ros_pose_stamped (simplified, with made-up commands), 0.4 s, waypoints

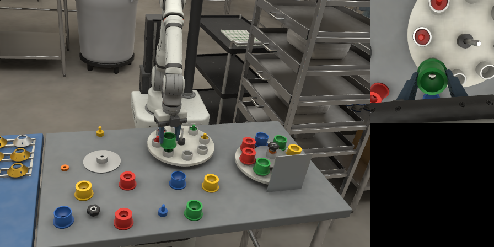R 465 -47 103, 0 0 -100, -21 98 0, 51. Base. Camera 1642 -316 912, -82 23 -52, 21 97 10
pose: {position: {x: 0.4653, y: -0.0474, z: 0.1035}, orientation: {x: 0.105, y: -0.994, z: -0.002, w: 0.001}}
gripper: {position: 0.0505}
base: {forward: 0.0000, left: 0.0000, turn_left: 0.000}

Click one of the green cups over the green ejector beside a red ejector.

pose: {position: {x: 0.4655, y: -0.0460, z: 0.0847}, orientation: {x: 0.105, y: -0.994, z: -0.001, w: 0.001}}
gripper: {position: 0.0425}
base: {forward: 0.0001, left: 0.0000, turn_left: 0.000}
